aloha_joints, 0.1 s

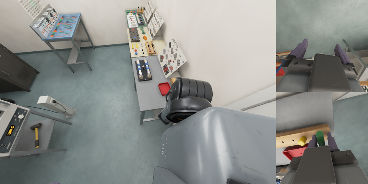R joints 0 0 129 94 -27 -92 58, -178 -568 924, -3 -1 -100, -36 93 0, 37. L joints 29 -2 14 76 -32 -106 20, 579 275 1051, 0 0 -100, 0 -100 0, 94. Torso joints 638. Base. Head -77 60. Camera 175 -65 1754, 11 -49 -87, -98 -22 0
[0.513, -0.039, 0.243, 1.321, -0.563, -1.857, 0.350, 1.00, 0.005, -0.004, 2.251, 1.639, -0.479, -1.613, 1.006, 0.39, 0.638, 0.000, 0.000, 0.000, -1.350, 1.050]

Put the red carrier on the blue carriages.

[0.513, -0.039, 0.243, 1.321, -0.563, -1.857, 0.350, 1.00, 0.005, -0.004, 2.251, 1.639, -0.479, -1.613, 1.006, 0.39, 0.638, 0.000, 0.000, 0.000, -1.349, 1.051]
